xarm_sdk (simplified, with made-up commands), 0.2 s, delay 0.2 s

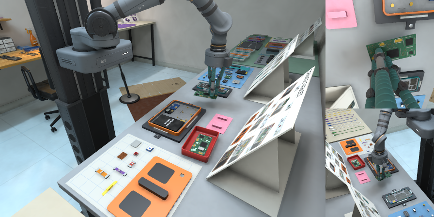R 538 272 73, 1 1 -100, -78 -62 -1, 17. Base. Camera 800 -538 488, -48 71 -52, 83 55 -2
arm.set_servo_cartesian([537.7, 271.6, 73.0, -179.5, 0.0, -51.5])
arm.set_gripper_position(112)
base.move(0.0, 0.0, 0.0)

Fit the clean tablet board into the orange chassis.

arm.set_servo_cartesian([517.6, 203.1, 80.0, -179.8, 0.1, -89.7])
arm.set_gripper_position(1)
